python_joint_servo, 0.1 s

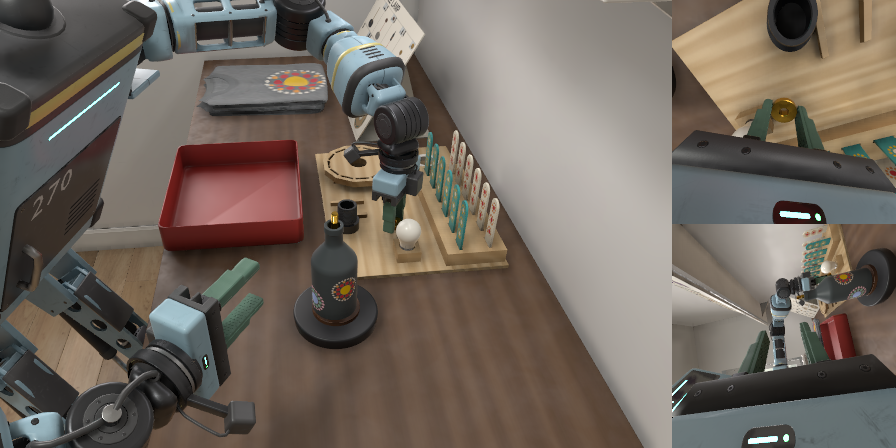R joints 85 78 -76 123 4 30 -22, 440 -177 254, 28 96 -1, 0 -1 -100, 44. L joints 117 40 -109 86 92 -70 -150, 562 254 48, -1 -1 -100, 28 96 -1, 33. Torso joints 398. Base. Camera 633 -608 695, -16 78 -61, 98 20 -1
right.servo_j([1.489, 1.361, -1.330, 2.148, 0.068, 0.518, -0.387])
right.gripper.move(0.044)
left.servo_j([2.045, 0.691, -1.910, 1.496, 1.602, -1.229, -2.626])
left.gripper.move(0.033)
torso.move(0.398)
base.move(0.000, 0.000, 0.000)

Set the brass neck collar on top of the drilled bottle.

right.servo_j([1.487, 1.360, -1.330, 2.148, 0.068, 0.518, -0.388])
left.servo_j([2.129, 0.694, -1.906, 1.562, 1.646, -1.288, -2.581])
left.gripper.move(0.023)
